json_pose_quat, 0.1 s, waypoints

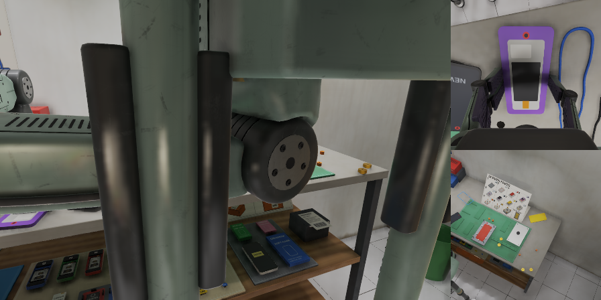R 545 386 16, -1 0 -100, 14 99 0, 74. Base. Camera -58 154 284, 90 -33 -28, -34 -94 1
{"arm": {"position": [0.545, 0.386, 0.016], "rotation": [0.003, -0.072, -0.997, 0.000], "gripper": 0.074}, "base": [0.000, 0.000, 0.000]}

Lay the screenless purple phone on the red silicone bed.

{"arm": {"position": [0.547, 0.332, 0.046], "rotation": [0.003, -0.247, -0.969, -0.001], "gripper": 0.069}}
